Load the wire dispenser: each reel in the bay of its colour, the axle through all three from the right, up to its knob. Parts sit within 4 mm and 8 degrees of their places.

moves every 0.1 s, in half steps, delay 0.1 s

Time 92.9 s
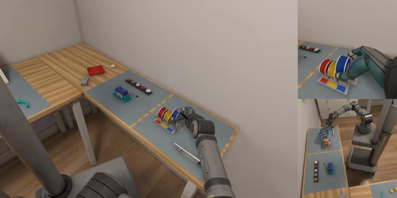C541 R544640377446568549567500574050t513507605i517570605m503569605e543612256

R500544500
R500538500t501513499i500491499m500495499
R501526498t500504500i500497500m500498500
R501516498t500499500i500501500m500501500
Rt500499500i500502500m500502500
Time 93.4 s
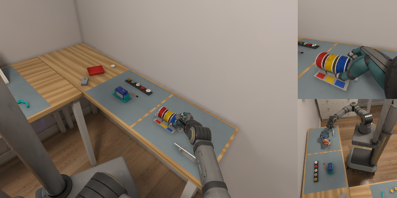C541 R544648377446568549567500574052t513506605i518571605m503570605e543615256

Rt500499500i500502500m500502500
Rt500498500i500502500m500502500
Rt500495500i500505500m500506500
Rt500490500i500510500m500511500
Rt500492500i500509500
hold
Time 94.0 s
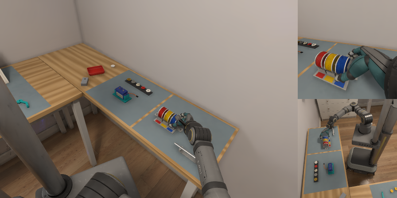C541 R544648377446569549567500574072t513497605i518581605m503581606e543615256

R500498500
R500488500500502500500
R500474500504504498500
R501452496511510496500
R500434490518514494500t500503500i500496500m500497500e485474470
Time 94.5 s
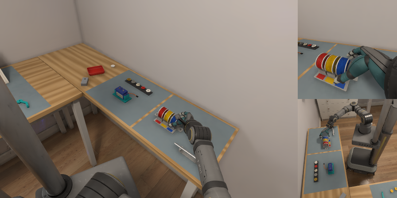C541 R545645377448568552569498573075t513496605i518583605m503583605e542613255

R505424478522520492500t500509500i500490500m500491500e478480457
R509424466526522490500t500506501i500498501m501500500
R521438448527522488500t500506501i500497501m500498500
R529460431529522490500t500501500i500497500m500497500
R537482422527522488500e437552422
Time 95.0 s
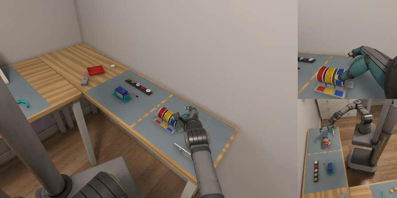C541 R548631370462561570578481560061t513503605i518576606m503578605e535611243

R539496419529520490500i500499499m500495500e429562423
R540506417526518490500t500501500i500497500m500495500e424560432
R539512419525516491500t500502500e425528437
R539518421518510497500i500497500e440452450
R541522423513504500500t500502500e458354472
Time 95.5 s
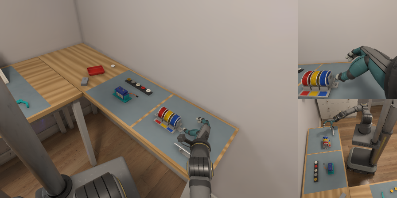C541 R556631353475548584583465544054t513504605i518571606m503571605e520619228

R544522425506496505500t500502500e480290512
R546520426501490508500t500502500e491296544
R544520428496482515500t500502500e502336568
R543524430492476519500t500504500i500496500m500498500e512388571
R544528428490474523500t500499500i500501500m500500499
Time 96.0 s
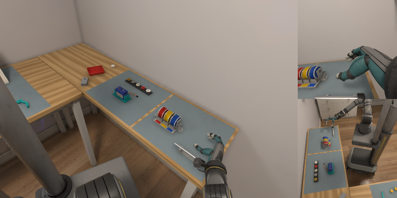C541 R565636338466545582582471550050t513507605i518570605m503570606e518583235

R543532427489474524500t500500499i500499500
R539540431489474524500i500502500m500501500
R534550438489474524500
R524558457487474523500
R510560477487476523500
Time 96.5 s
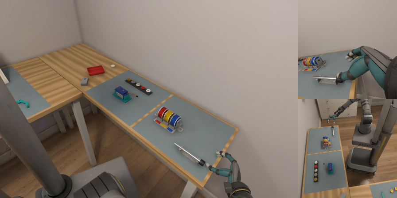C541 R572645323444543570574489566051t513507604i518570605m503571605e526581244

R501548496489480520500
R496532505490486515500
R496518505495492509500
R498508503
R499504502
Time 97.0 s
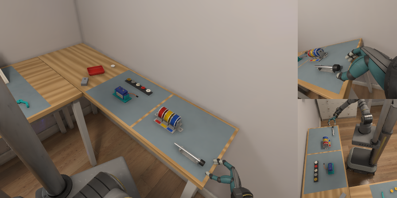C541 R572652323432540562568500574051t513507604i518571605m503571605e532585248

hold
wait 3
R496500505t499503501i500499500m500498500
R491502508t500504500m500499500
R482504516500498500500t500510500i500495500m500497500
R475506521t500504500m500495500
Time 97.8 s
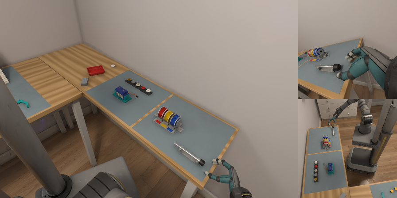C541 R571652324433540562568500574047t513510604i518570605m503570605e532585248

R474506523t500504500i500495500m500495500
R478506521t499500500i500499500m500499500
R483506515t500507499i500495499m500498499
R490504510t500501500i500497500m500498500
Rt500506500i500492500m500492500
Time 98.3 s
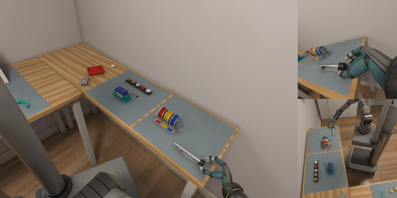C541 R566653328432540561567500574035t513517604i517563605m503565605e532585248

R498502503t500509500i500489500m500489500
Rt500510500i500488500m500488500
Rt500509500i500495500
Rt500497500i501500500m500495500
Rt500503499i500495499m500500499
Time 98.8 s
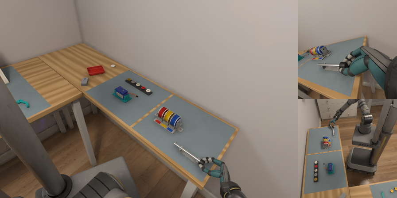C541 R565654328432540561567500574017t513523605i518554606m503552605e532585248

Rt501512496i499489497m500498498
Rt502520494i499486496m500496498
Ri499487495
R500496500t502519494i499486495m501495499
R502486501t502519493i499485494m501495498
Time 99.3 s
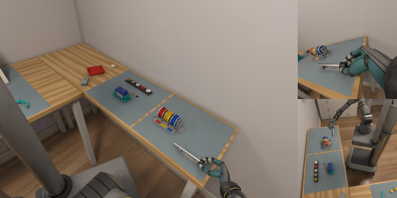C541 R565654328432540561567500574015t513524604i518552606m503551605e532585248

R505474504503502502500
R518462522503502505500t502520493
R531456545507502508500
R546466570507500508500t502521493
R554482584507502508500i499485494
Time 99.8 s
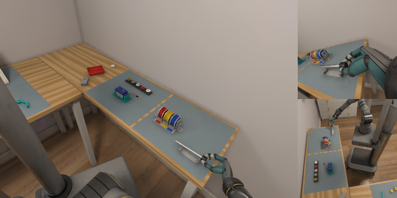C541 R569647333431537563568500574015t513524604i518552606m504551605e533584252

R547500586507502508500m500495498
R533508577507504508500
R514510557508504506500
R499508537
R493504518
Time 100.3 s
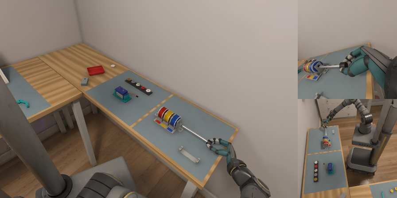C541 R576647348430530565568501573015t513524604i517552606m503551605e540591259

hold
hold
hold
R496500502
R493500505498498499500
R490500510
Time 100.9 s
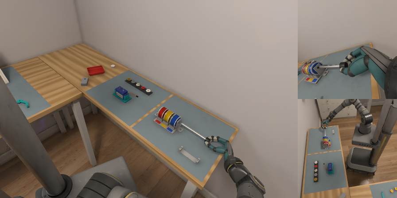C541 R575648350431530566569500573015t513524604i517552606m503551605e540591259

R488498511
R488498511
R491498508
hold
hold
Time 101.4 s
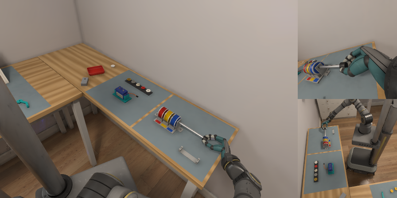C541 R573648352430531565568500573015t513524604i517552606m503551605e540591260

hold
R496500502
R493500505
R484500513
R478498521
R469498529
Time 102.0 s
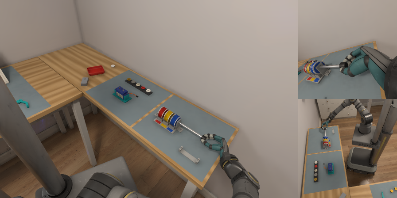C541 R571648353430531565568500573015t513524604i517552606m503551605e540590260

R461498536
R456500539
R454500542
R454498542
R454498542
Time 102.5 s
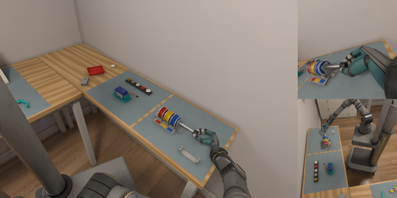C541 R562648361430531565568500573015t513524604i517552606m503551605e540590260

R452498541
R453500539
R459500536
R465500531
R474498523
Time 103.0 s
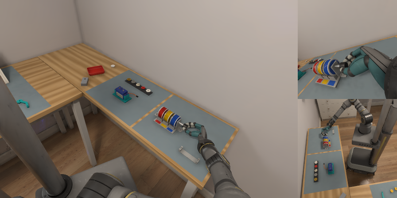C541 R553648369430531565568500573015t513524604i517552605m503551605e541592261

R483498515t502516495i500488496m500497499
R491498508t501506499i500496499m500499500
R495498506t500499500i500501500m500501500
R498500503t500499500i499501500m500501500
Rt500498500i499502500m500502500
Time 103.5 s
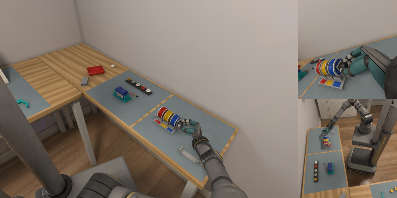C541 R550648372430531565568500573017t512523605i518553606m503552605e541593261

Rt500498500i500502500m500503500
Rt500495500i500507500m500507500
Rt500492500i500509500m500509500
Rt501495500
Rm500505500
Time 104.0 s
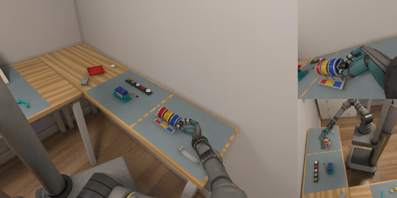C541 R550648372430531565568500573031t512517605i517561606m503560605e541593261

R502498497i501501499
R509494492498500499500t500495500i501504499m500505500
R515486484495500496500t500498500i500502500m500502500
R524468470490500490500t500493500i500507500m500507500
R525448459484500482500t500489500i500511500m500511500
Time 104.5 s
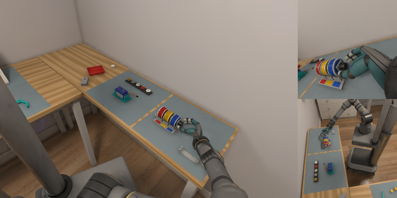C541 R551647371431532564568500573040t513513604i518566605m503566605e540589261

R524430450479500475500t500486500i500514500m500515500
R517422452476498473500t500489500
R510422462476498473500
R504432475476498476500
R500448487481498479500
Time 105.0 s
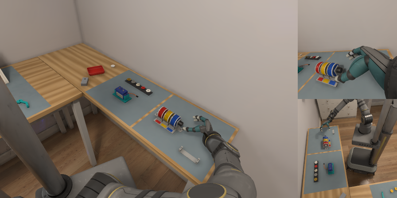C541 R556633361438554557568500573070t513498605i518580605m503581605e525567263

R499466494486500486500
R498482499
R500492500
hold
hold
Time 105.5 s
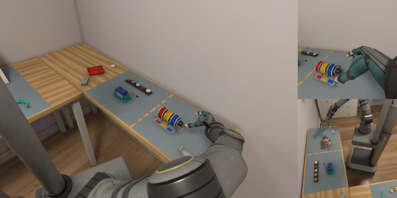C541 R556628360443563553568500573070t513498605i518580605m503581605e520561266

hold
hold
hold
hold
hold
